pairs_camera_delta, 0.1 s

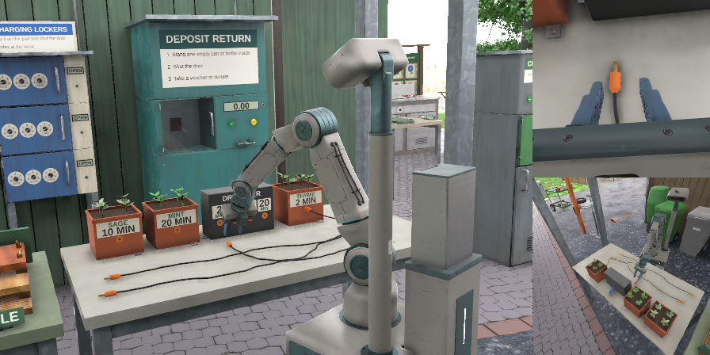R -112 182 1844, -22 71 67, 90 -12 42, 42. Base. Camera 602, -4 -98 -20

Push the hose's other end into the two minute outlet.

position x=-2 y=+3 z=+2 rotation rx=+0.0 ry=+0.5 rz=+0.1 | base forward=+0 left=+0 turn_left=+0.0
